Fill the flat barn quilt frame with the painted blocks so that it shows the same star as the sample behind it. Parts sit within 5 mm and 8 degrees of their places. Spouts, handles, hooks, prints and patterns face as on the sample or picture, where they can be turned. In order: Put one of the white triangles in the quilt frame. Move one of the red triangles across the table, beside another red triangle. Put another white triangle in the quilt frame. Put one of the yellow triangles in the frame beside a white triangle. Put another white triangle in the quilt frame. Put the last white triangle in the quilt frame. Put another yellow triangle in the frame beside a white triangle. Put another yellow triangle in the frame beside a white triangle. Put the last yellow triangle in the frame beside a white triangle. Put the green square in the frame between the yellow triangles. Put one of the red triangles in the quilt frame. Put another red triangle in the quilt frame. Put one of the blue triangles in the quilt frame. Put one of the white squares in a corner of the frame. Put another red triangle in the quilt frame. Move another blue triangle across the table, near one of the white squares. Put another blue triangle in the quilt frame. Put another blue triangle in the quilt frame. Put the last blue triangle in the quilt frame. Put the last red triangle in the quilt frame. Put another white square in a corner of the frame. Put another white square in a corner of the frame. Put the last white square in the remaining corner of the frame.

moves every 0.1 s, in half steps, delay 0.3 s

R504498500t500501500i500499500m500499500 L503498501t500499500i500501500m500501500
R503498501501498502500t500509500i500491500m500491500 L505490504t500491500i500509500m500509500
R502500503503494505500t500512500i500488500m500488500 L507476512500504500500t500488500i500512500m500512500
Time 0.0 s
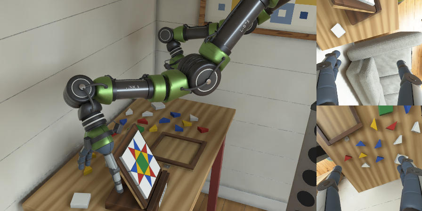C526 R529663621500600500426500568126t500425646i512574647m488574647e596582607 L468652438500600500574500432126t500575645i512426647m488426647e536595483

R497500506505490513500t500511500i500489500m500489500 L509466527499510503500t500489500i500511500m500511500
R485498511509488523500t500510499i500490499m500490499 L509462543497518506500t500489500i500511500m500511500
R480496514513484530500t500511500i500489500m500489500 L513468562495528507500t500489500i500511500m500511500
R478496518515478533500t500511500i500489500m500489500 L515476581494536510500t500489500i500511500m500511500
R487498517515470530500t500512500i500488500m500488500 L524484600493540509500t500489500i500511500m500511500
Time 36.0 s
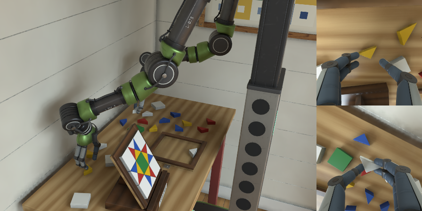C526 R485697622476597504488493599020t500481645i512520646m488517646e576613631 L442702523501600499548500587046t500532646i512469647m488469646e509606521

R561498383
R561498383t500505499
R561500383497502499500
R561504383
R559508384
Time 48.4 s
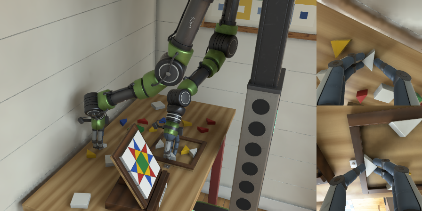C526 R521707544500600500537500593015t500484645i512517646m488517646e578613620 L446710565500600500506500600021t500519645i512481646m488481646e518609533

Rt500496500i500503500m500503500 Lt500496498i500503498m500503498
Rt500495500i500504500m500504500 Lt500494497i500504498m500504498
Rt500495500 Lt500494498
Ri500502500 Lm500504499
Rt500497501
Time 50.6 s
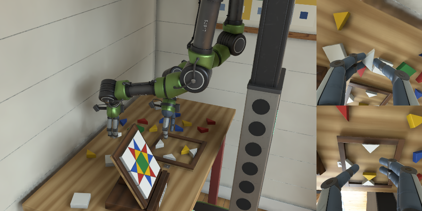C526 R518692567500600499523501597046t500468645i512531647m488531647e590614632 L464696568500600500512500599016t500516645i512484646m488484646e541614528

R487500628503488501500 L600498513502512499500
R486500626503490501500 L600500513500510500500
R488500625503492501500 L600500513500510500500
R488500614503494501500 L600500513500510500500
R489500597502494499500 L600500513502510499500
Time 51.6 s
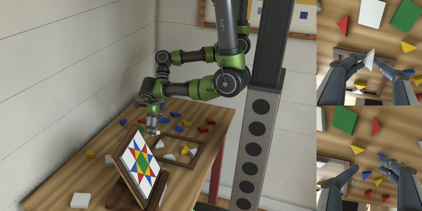C526 R511692616500600499506501600046t500468645i512531647m488531647e595613629 L505696574500600500527500596016t500516645i512484646m488484646e567610512

L598510512502510499500
L588516511502508499500
L571520510502506499500
L550522506501506497500
L530520503
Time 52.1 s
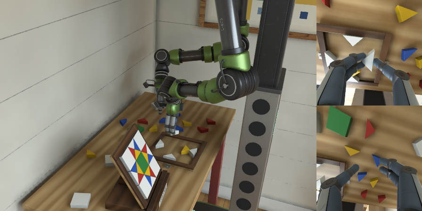C526 R511692619500600500506500600046t500468645i512531647m488531647e594613629 L526697577500600499534501594016t500516645i512484646m488484646e567606498

hold
hold
L503502501
hold
hold
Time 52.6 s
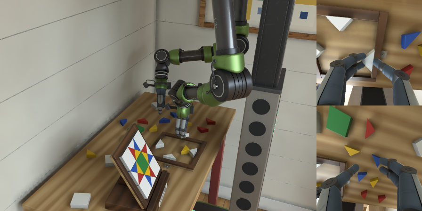C526 R511692619500600500506500600046t500468645i512531647m488531647e594613629 L536701579501600500538500593016t500516645i512484646m488484646e561606493

hold
L500502500501500502500
L497506499
L497516499
L497524499
L500526500
L501522502
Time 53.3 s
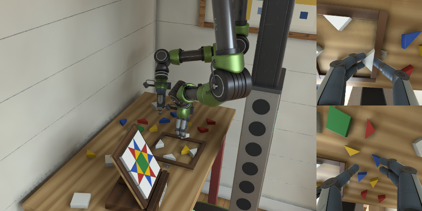C526 R511692619500600500506500600046t500468645i512531647m488531647e594613629 L536702579501600500538500593016t500516645i512484646m488484646e561606493

L503514505
L504508507t500497499i500504499
Lt500499500i500501500m500501500
Lt500501500i500499500m500499500
Lt500502500i500498500m500498500
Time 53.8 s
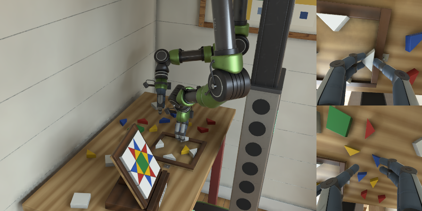C526 R511692619500600500506500600046t500468645i512531647m488531647e594613629 L535706579500600500538500593016t500516645i512484646m488484646e560607495

Lt500503500i500496500m500496500
Lt500504500i500496500m500496500
hold
Lt500503500i500498500m500498500
Li500498500
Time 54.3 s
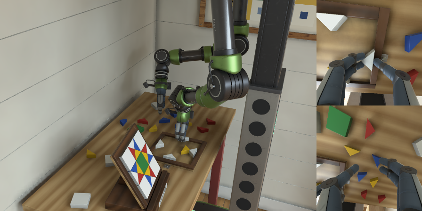C526 R511692619500600500506500600046t500468645i512531647m488531647e594613629 L536707580500600500538500593020t500519645i512482646m488481646e560607496

Lt500502500m500499500
L502496499
L502484499
L497468499
L477454493501502502500
L450446485501504502500
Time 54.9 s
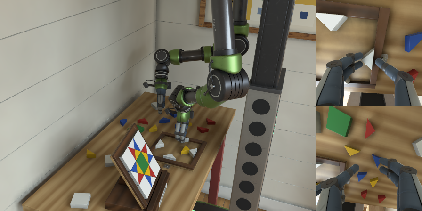C526 R511692619500600500506500600046t500468645i512531647m488531647e594613629 L536706579500600500538500593029t500523645i512478647m488478647e560607496

L419454476499506503500
L396468468499510503500
L379484464499512503500
L373492461501512502500
L370498460501512502500
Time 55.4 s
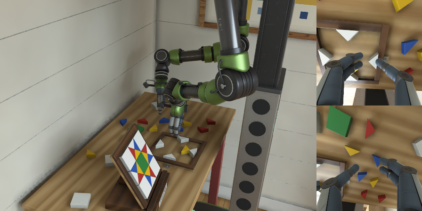C526 R511692619500600500506500600046t500468645i512531647m488531647e594613629 L527698577499600501540500592029t500524645i512477647m488478647e566606496

L370500460499514503500
L372500459499514503500
L372498459499514503500
L372498459499512503500
R501498497 L370498460499512503500
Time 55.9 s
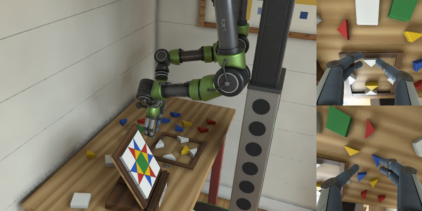C526 R511692619500600500506500600046t500468645i512531647m488531647e594613629 L501696569498600502548499588029t500524645i512477647m488478647e567610516

R498498492 L372500459499512503500
R493500481 L372498459499512503500
R487504466 L373498461502512503500
R483510455 L373498461502512503500
R479520445 L374504460501514502500
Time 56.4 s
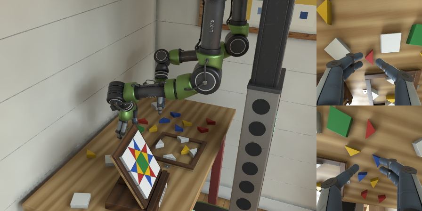C526 R510692619500600500506500600046t500468645i512531647m488531647e594613629 L474696560497600502556500583029t500524645i512477647m488478647e548614526

R478530443 L377510461499512503500
R483540452 L395518467499510503500
R487542466 L419522476499508503500
R496536481 L451522484
R499524491 L476518491
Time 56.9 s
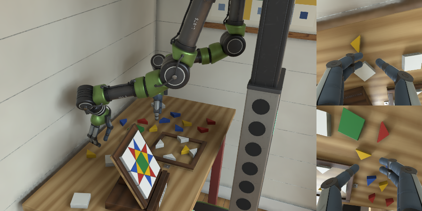C526 R506696609501600500506500600046t500468645i512531647m488531647e590614630 L447698552496600504563500578029t500524645i512477647m488478647e521610529

R502512496 L494512497
hold
L500500500
hold
R501500502
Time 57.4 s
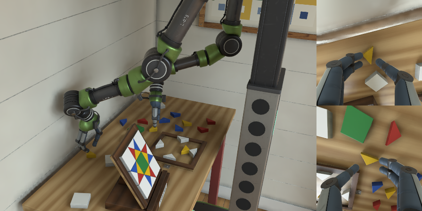C526 R505702605501600500506500600046t500468645i512531647m488531647e586614630 L438702549495600504565500576029t500524645i512477647m488478647e506605529

hold
R500508500 L503498501
R497524499501500502500
R497536499
R498538501
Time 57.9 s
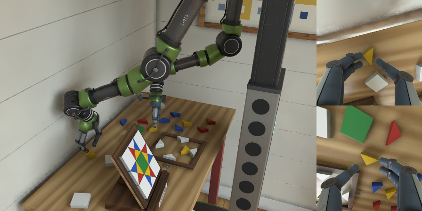C526 R505702605500600500506500600046t500468645i512531647m488531647e586614630 L438702549495600504565500576029t500524645i512477647m488478647e505604529

R500530500t500508500i500491500m500491500
R502520499t500512500i500488500m500487500
R503512501t500512500i500488500m500487500
Rt500508500m500496500
Rt500503499i500497499m500497499
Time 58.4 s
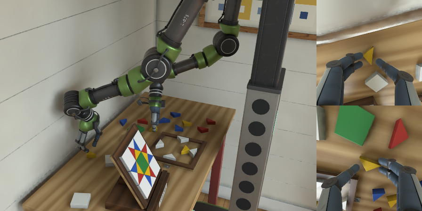C526 R504709605500600500506500600039t500471645i512527647m488527647e582614629 L438702549495600504565500576029t500524645i512477647m488478647e505605529

Rt500505498i500495498m500495498
Rm500495498
Rt500506498i500495498m500494498
R502498499i500495499m500495499
hold
